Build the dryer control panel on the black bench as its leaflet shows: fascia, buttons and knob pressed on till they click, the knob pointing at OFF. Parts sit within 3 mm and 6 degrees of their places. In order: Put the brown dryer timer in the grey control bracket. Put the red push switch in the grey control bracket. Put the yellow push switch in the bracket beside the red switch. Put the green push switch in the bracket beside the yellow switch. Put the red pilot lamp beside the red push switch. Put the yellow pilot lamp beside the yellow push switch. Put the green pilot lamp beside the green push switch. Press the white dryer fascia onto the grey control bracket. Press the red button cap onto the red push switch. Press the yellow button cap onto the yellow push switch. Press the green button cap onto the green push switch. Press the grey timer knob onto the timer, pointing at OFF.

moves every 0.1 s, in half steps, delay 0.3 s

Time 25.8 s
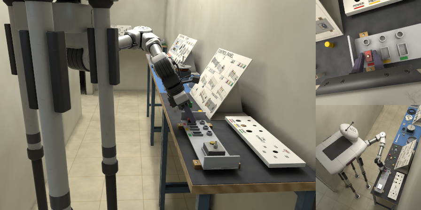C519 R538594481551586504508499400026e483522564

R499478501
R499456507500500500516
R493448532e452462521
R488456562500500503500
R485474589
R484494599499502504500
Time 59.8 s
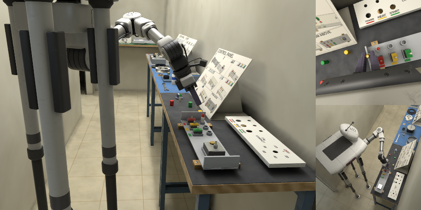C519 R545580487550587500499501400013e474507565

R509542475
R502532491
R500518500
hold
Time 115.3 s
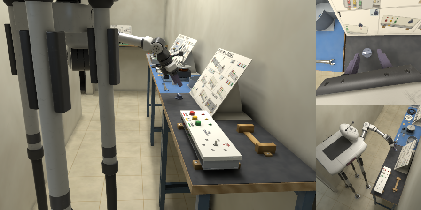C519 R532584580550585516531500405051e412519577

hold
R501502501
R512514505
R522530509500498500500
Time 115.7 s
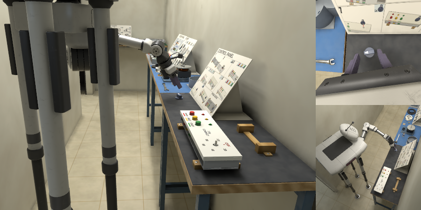C519 R531587581550585516532500405051e412521577

R520552507
R512562505
R503552503
R500532500501500499500
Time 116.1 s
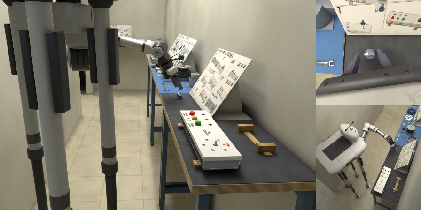C519 R534590582550585516532500405051e415522578

R500516500
hold
R500500500
R500498500500500500460
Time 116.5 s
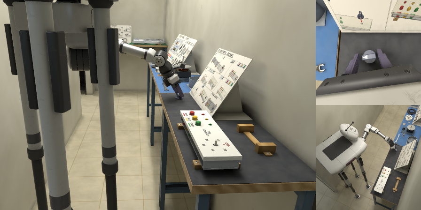C519 R535600583550585517532500405051e417528579

R500498500500500500460
R500500500500500500460
hold
hold
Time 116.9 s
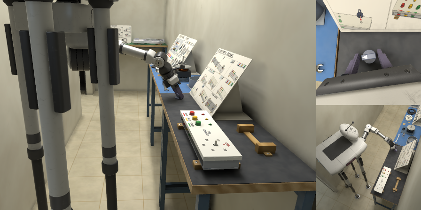C519 R535601583550585517532500405051e417529579

R500500500500500500460
hold
hold
hold
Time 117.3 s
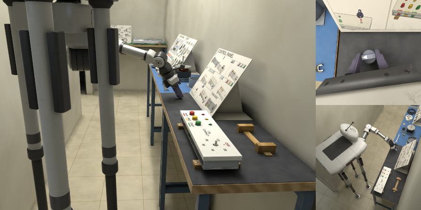C519 R535601583550585517532500405039e417529579

hold
R499476499
R499450499
R500424497
R502414489500504500500
R506426454500516500500
R510452417500528500500
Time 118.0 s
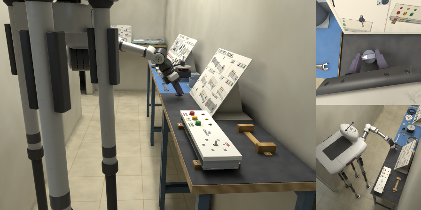C519 R535594583550585517532500405039e417526579

R514478392499536501500
R515492384499540501500e519494503
R515500382500540500500e526496504
R515500379500540500500
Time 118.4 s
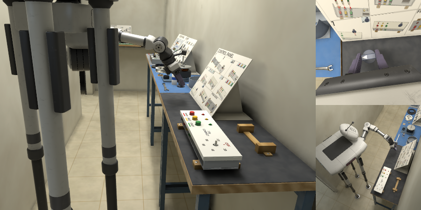C519 R536581571552585511520500402039e416519577

R515500379500540500500
R514500380499540499500
R514500380499540499500
R514500380500542500500
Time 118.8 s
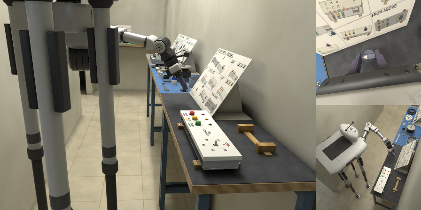C519 R538580547552585496492501400039e421518578

R512500379500542500500
R511500380499540501500
R512500382499540501500
R512498382500540500500
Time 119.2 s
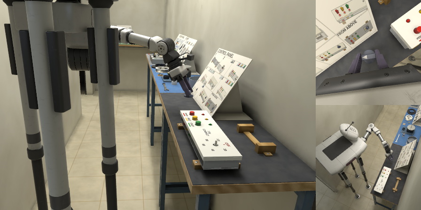C519 R540580522549585481463501407039e432519579

R512498382499540499500
R509498382499540499500
R509498382500540500500
R509498382500540500500
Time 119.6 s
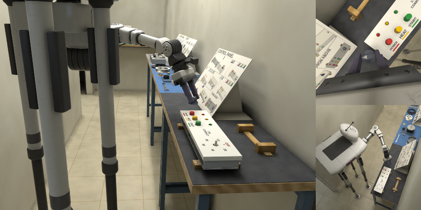C519 R542580497542585468439501421039e449520578

R512498382500540500500
R511498383499540499500
R511498383499540499500
R508498383500540500500
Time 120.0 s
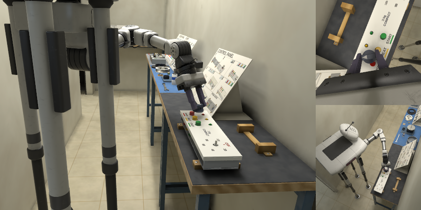C519 R543580473531585458419500442039e469521572

R508498383500540500500
R510498385500540500500
R510500385499534499500
R510502388499528499500
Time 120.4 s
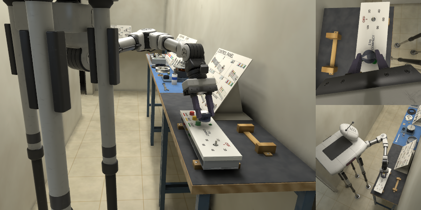C519 R544580448518585451406501467039e489524560

R509506403500518500500
R509506424500508500500
R505504459
R502500486
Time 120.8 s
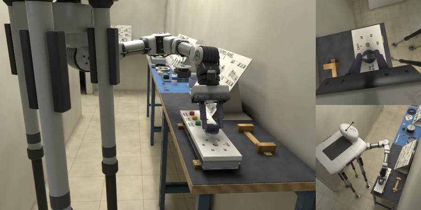C519 R546580425506585448401501490039e506527542

hold
hold
R501506499499502501500
R503512497
R503516500499502499500
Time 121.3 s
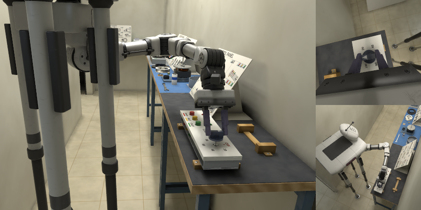C519 R546581417505585448400501491039e511527533

R500516500
R500516500
R500514500
hold
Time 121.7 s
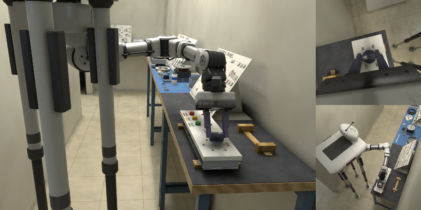C519 R547583417504585447400500493039e512529533

R500504500
hold
hold
R500510500
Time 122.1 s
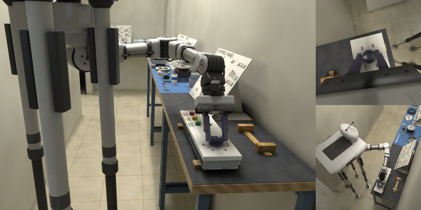C519 R546585417505585447400501493039e512530533

R500516500
R500520500
R500524500
R500524500
hold
R500514500
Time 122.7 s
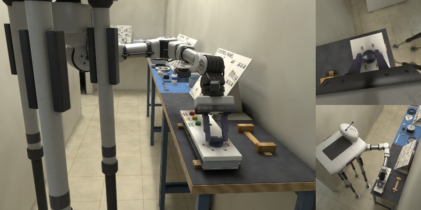C519 R546586417505584446400501493039e511531534

R500506500
R500504500
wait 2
R500502500
R500500500500500500510
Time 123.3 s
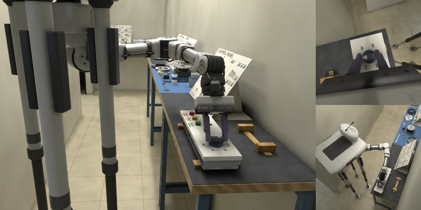C519 R546586417505585447400501493039e512531533

R500500500500500500508
hold
hold
hold
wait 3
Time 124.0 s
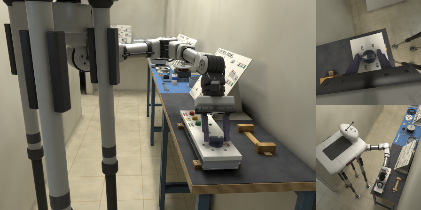C519 R546586417505585447400501493047e512530533

R499478501
R497452503500498500540
R486434512503488500540
R473432521504476501540
R463446529506468503540
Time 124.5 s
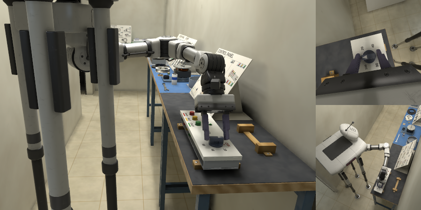C519 R546583417505585447400501493047e511530533

R461466532507464504540
R459480533509462502540
R458482535509460502536
R458480538507460504500e474470517
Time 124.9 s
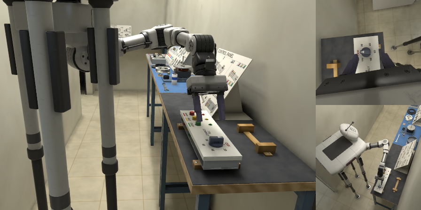C519 R541570422513586451403500475067e507518537

R459480536506462505500e481490518
R465484530504468504500e489502515
R471486523506474503500e496506510
R484494512e502512504
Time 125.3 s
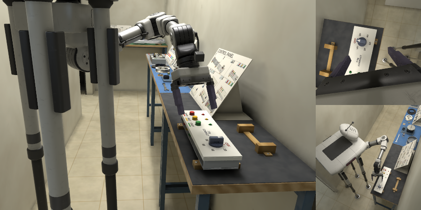C519 R533566429523589461414500449110e501507541

R495498506501496501500
hold
hold
R500500497500500500500
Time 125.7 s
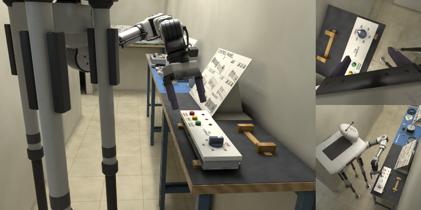C519 R528564434527590467422501437110e500508543

hold
hold
hold
hold
hold
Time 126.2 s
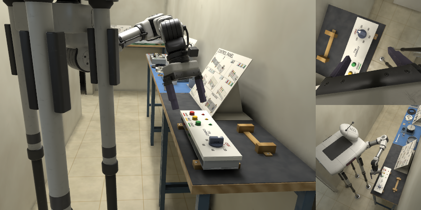C519 R528564433527590467422500437110e500508543

hold
hold
hold
hold
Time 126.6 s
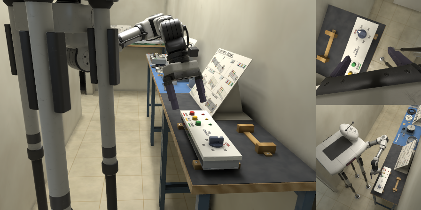C519 R528564433527590467422500437110e500508543

hold
hold
hold
hold
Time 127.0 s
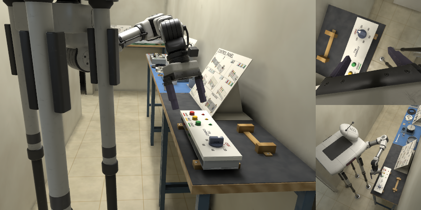C519 R528564433527590467422500437110e500508543

done
